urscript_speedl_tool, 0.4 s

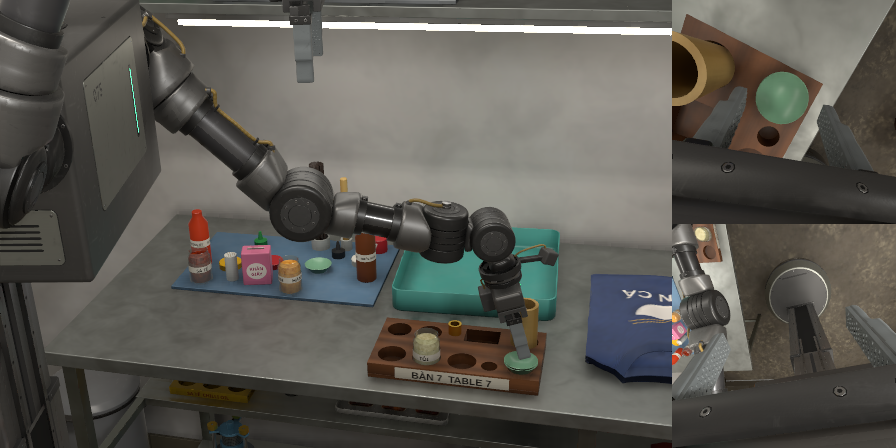R -50 347 1243, 0 100 0, -8 0 -100, 110. L 272 917 1466, 26 97 -1, -3 -1 -100, 68. Base. Camera 1004, -2 42 91, 100 5 0

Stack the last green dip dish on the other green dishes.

speedl(in_tool([0.000, 0.000, 0.000, 0.00, 0.00, 0.00]), a=5) # right
rq_move(0) # right
speedl(in_tool([-0.033, -0.042, -0.109, 0.04, 0.01, -0.14]), a=5) # left
rq_move(98) # left
set_base([0.000, 0.000, 0.000])
